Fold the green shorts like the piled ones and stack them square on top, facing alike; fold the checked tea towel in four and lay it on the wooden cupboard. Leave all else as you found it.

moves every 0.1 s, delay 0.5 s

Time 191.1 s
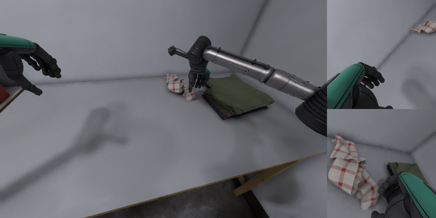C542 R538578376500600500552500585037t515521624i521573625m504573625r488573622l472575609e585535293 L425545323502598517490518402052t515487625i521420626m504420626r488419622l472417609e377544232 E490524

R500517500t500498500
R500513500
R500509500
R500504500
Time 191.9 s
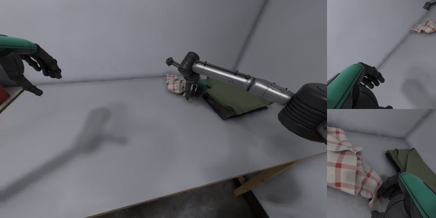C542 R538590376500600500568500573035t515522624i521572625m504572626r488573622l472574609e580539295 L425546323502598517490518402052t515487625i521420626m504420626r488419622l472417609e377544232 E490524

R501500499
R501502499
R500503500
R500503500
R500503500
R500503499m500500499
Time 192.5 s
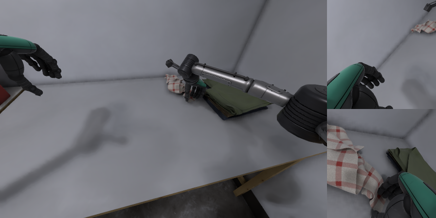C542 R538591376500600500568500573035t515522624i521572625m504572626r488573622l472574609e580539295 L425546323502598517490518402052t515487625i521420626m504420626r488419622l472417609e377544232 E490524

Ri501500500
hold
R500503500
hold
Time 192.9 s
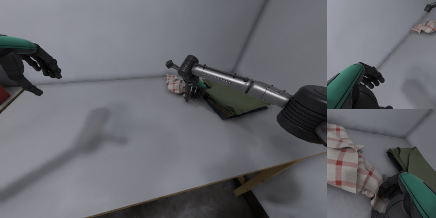C542 R539592376500600500568500573035t515522624i521572625m504572626r488573622l472574609e580540295 L425546323502598517490518402052t515487625i521420626m504420626r488419622l472417609e377544232 E490524

Rm500501501
hold
Ri500500501
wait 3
Rt500503500i500498500m500497500r500497500l500497500
Rt501506499i500495499m500498500r500492500l500493500
Rt500503500i500498500m500498500r500498500l500498500
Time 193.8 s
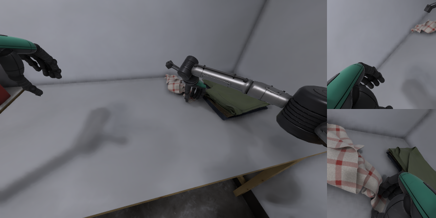C542 R539592377500600501568499573035t515522624i521571626m504572625r488573622l472574609e580540295 L425546323502598518490518402052t515487625i521420626m504420626r488419622l472417609e377544232 E490524

Rt501506499i500495499m500498499r500495500l500495500
Rt501511497i500492498m500497499r500496500
Rt500499500i500499500m500500501r500498500l500498500
Rt500507498i500496499m500498500r500498500l500498500
Rt501515496i499492498m500496499
R500503499t503527490i499486496m500493498r500498500
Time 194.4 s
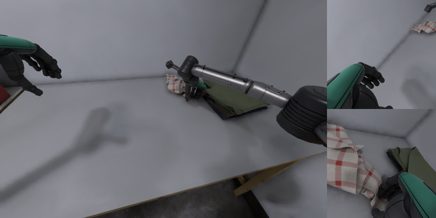C542 R539592377500600501568499573028t515526624i521569625m504569625r488568622l472569609e580540295 L425546323502598517490518402052t515487625i521420626m504420626r488419622l472417609e377544232 E490524

Rt504528486i499483494m500491497r500498500l501498500
R500502500t502517492i500488496m500493498r500496500l501496500
Rt501508497i500490497m500496500r500496500l500496500
R500503500t499482508i501505503m500504504r500499500l500499500
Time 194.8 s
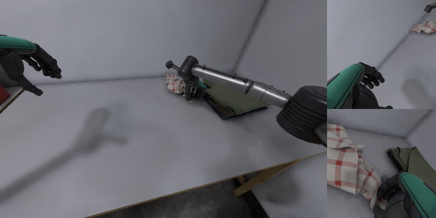C542 R539592376500600500568500573012t516537621i521562624m504566624r488564622l472566609e580540295 L425546323502598518490518402052t515487625i521420626m504420626r488419622l472417609e377544232 E490524

Rt499485507i500505502m500506503r500498500l500499500
Rt500496502i500501500m500502501r500498500l500498500
Rt500497501i500502501m500499501
R500503500t500498501i500500502m500498501
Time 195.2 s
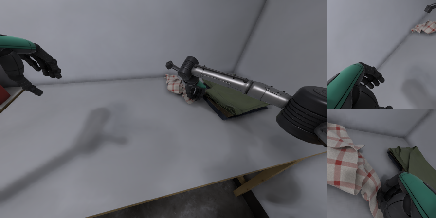C542 R539593376500600500568500573000t516551617i521557623m504557622r488560622l473562609e580540295 L425546323502598518490518402052t515487625i521420626m504420626r488419622l472417609e377544232 E490524

hold
Rt500500501i500503501m500501501r500498500l500498500
Rt501511496i500497498m500497499r500496500l500496500
Rt502521492i500492497m500494498
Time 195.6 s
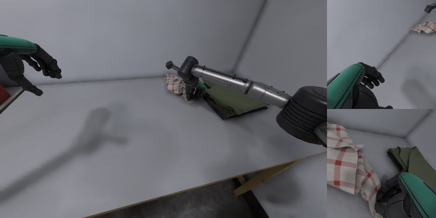C542 R539593377500600500568500573004t516539623i520557624m504558624r488558622l472560609e580540295 L425546323502598518490518402052t515487625i521420626m504420626r488419622l472417609e377544232 E490524

Rt504531484i500485494m500491496
R500502499t505531481i499482492m501492496
Rt505529481m501493496r500499500l500499500
R500500500500500500500t500489505i498502501m500502502r500497500l500497500
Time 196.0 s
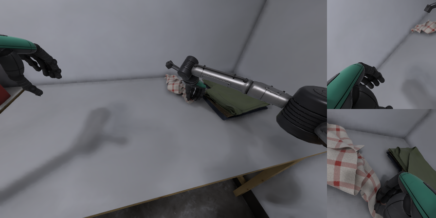C542 R538592377500600500568500573000t516543622i520556624m504556624r488555622l472557609e580540295 L425546323502598517490518402052t515487625i521420626m504420626r488419622l472417609e377544232 E490524

Rt499488507i496500502m499500503r500495500l500495500
Rt500490506i497500502m500499502r500495500l500495500
Rt500493504i499496500m500497501r500496500l501496500
Rt501496503i499493499m500496500
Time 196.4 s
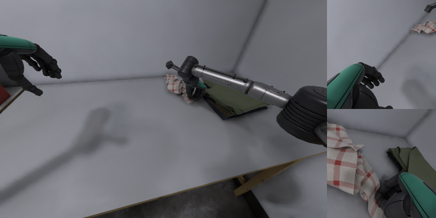C542 R539593376500600500568500573000t516555617i525553623m504553623r488553622l472555609e580540295 L425546323502598517490518402052t515487625i521420626m504420626r488419622l472417609e377544232 E490524

Ri499493499m500495500
Ri499492498
Rt502508497i498489496m501495498
Rt504524487i497480491m501491494
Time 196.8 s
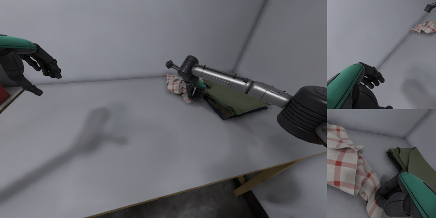C542 R538592376500600501568499573000t514551622i522555626m504551625r488548622l472550609e580540295 L425546323502598518490518402052t515487625i521420626m504420626r488419622l472417609e377544232 E490524

Rt507537476i496472486m502487492
Ri496473486
R500502500t508532478i496475487
Rt507530479
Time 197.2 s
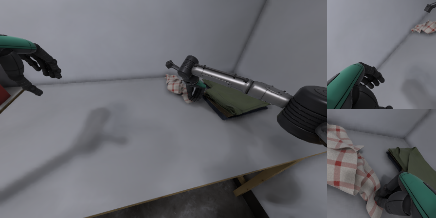C542 R538592376500600501568499573000t514550623i522553627m503549626r488547622l473549609e580540295 L425546323502598518490518402052t515487625i521420626m504420626r488419622l472417609e377544232 E490524

hold
hold
hold
hold
hold
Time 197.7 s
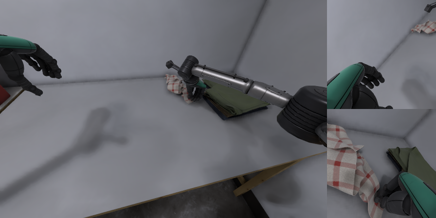C542 R539592377500600501568499573000t513556620i522550626m503547625r488547622l473549609e580540295 L425546323502598518490518402052t515487625i521420626m504420626r488419622l472417609e377544232 E490524

hold
hold
hold
Rt507529480
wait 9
R500500499500499500500i496476487
R500498499500498500500t506519488i497485493m502494496r499505501l498505501
R500495499500496500500t503491500i499506500m501511500r499517501l497517502
R499493499500495500500t501467505i498523501m499527503r499529502l499524501
R499491498500495499500t499461505i497526501m500525501r500519499l502522499
R500490498500494499500i499521501m500520501r501508498l502513498
R500490499500494500500i499509499m501508498r501505498l501507498
R500490500500493500500
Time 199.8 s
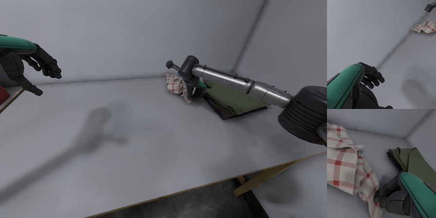C542 R539591376500600501566499575000t516556619i525550625m504549625r487553623l471555611e581540294 L425546323502598517490518402052t515487625i521420626m504420626r488419622l472417609e377544232 E490524

R500490500501489499500m500502500
R500490499501486499500
R500492499501485500500
R500493500501486500500
